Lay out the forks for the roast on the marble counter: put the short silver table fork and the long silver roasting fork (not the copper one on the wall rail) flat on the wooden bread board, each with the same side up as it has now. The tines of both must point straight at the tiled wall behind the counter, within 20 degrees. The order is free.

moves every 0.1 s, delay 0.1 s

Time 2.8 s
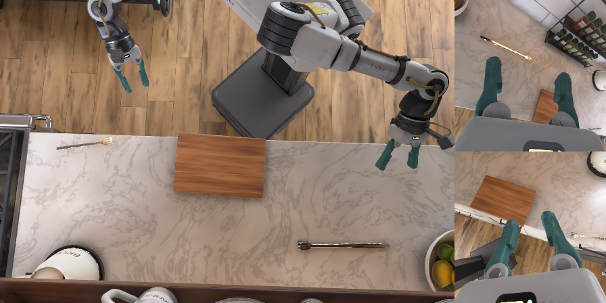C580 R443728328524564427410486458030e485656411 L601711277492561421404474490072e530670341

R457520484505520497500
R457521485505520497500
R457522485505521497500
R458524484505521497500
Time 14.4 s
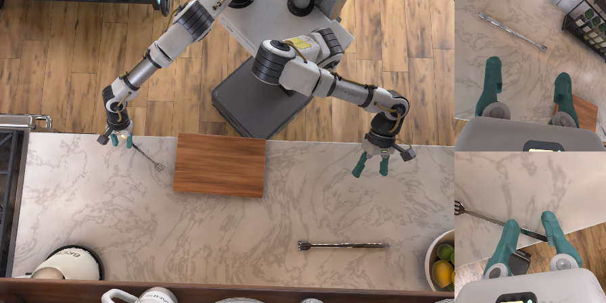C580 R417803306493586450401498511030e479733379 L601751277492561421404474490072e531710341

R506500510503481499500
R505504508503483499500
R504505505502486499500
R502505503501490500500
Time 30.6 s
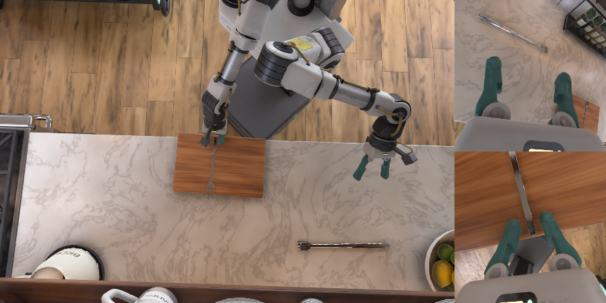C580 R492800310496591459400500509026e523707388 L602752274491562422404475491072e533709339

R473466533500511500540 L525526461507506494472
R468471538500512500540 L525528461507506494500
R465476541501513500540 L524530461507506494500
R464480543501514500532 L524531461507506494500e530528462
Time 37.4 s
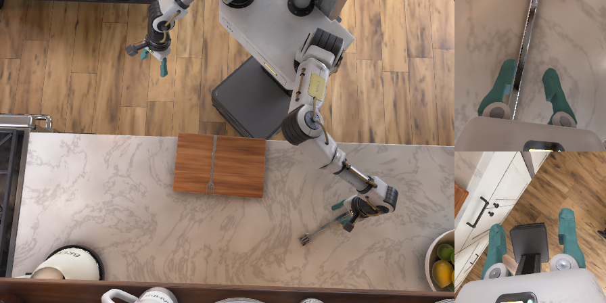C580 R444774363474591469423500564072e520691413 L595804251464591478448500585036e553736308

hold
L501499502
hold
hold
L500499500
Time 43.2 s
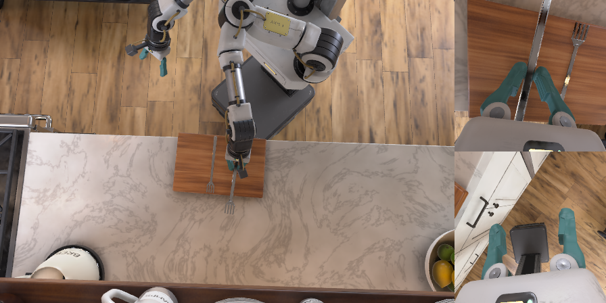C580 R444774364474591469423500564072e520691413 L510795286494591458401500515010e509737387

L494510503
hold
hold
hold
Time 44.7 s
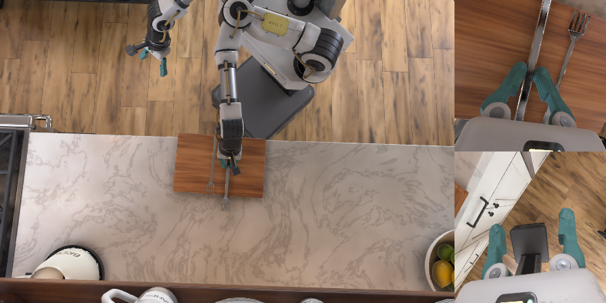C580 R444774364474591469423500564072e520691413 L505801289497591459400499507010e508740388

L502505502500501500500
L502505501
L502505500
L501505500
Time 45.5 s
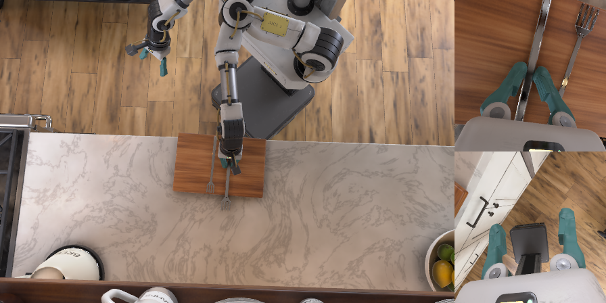C580 R444774364474591469423500564072e520691413 L505804289496591458400500508010e508741388

hold
hold
L501499500500500500517
L501498500
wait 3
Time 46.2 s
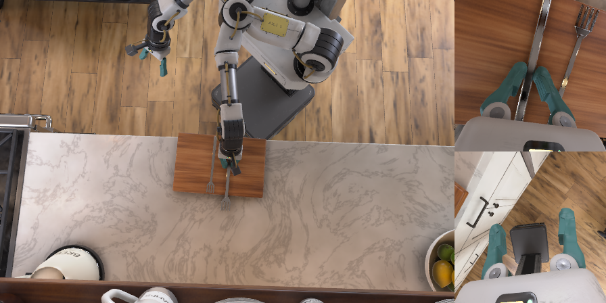C580 R444774364474591469423500564072e520691413 L505803289497591459400500508011e508741388

hold
hold
hold
L501490501
L502480502
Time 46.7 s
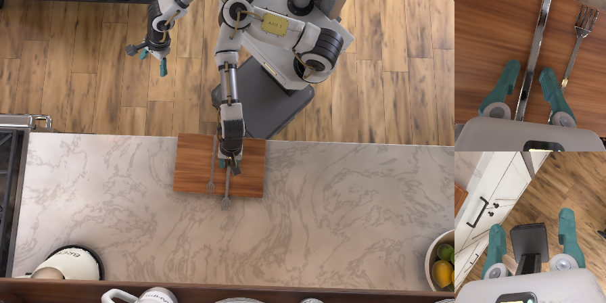C580 R444774364474591469423500564072e520691413 L505803289497591459400500508028e508741388

L505467506
L508462509
L507471508e503502511
Le496522505
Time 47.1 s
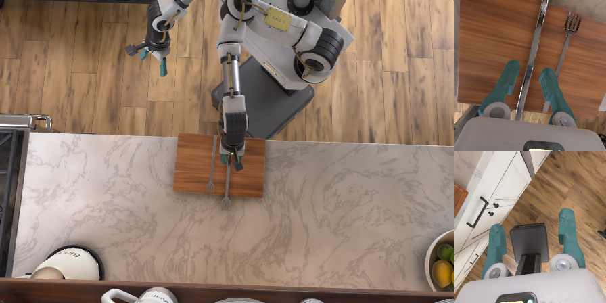C580 R444774364474591469423500564072e520691413 L507791292496591458400500508028e510736391

Le493534502
L501500499500500500540e494534500
L506491505500500500540e498524504
L513476514500500500540e503507511
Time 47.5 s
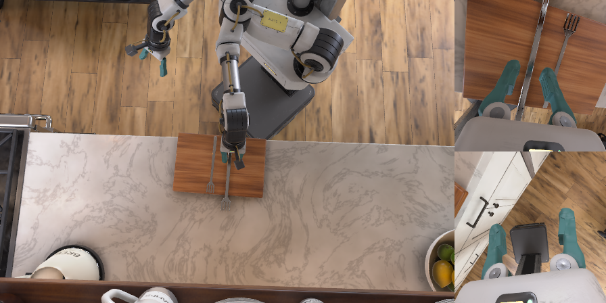C580 R444775363474591469423500564072e520692413 L507790292497591458400500508028e508746392

L519466522500500500540e507494516
L523465526500500500540
L524470526500500500521
L523476525e510497518
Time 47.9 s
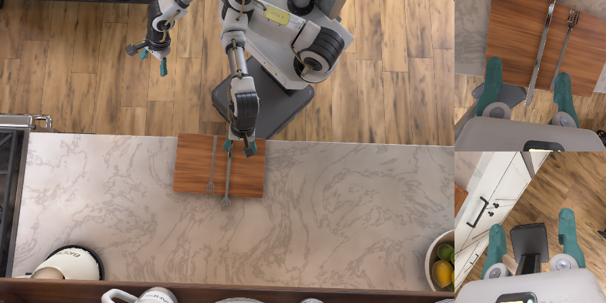C580 R444774364474591469423500564072e520691413 L513779299496591458400500508071e510747398

L520482521e506507512
L515487517e501518504
L510492511e499517501
hold
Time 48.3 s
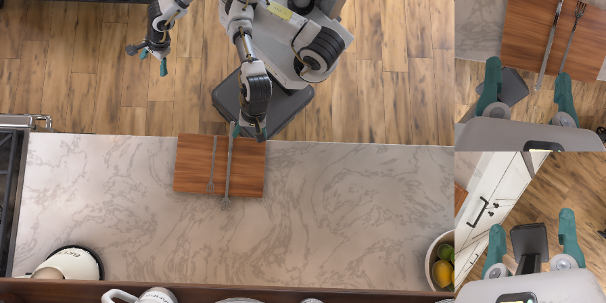C580 R444774364474591469423500564072e519691413 L520771308496591458400499508072e513749404

L503499501
hold
hold
hold
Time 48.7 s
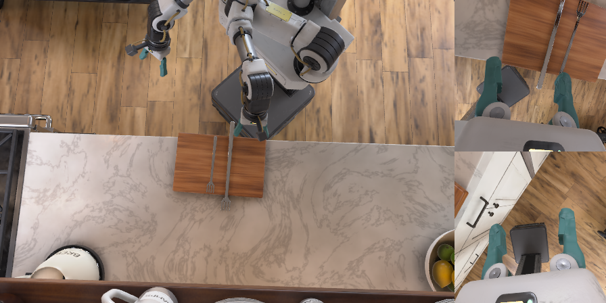C580 R444774364474591469423500564072e520691413 L521771308496591458400500508072e513751404

hold
hold
hold
hold
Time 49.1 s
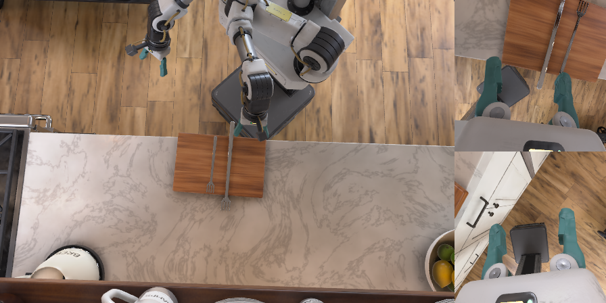C580 R444774364474591469423500564072e520691413 L521771308497591458400500508072e513751403

hold
hold
hold
hold
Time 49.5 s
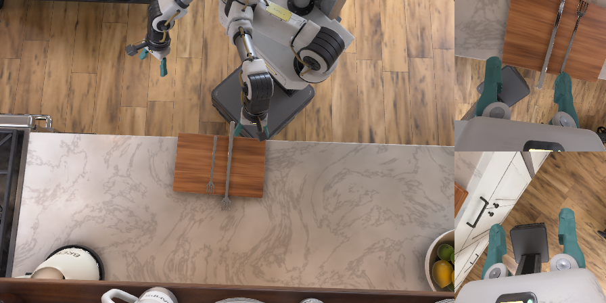C580 R444774364474591469423500564072e520691413 L521771308497591458400500508072e513751403

done
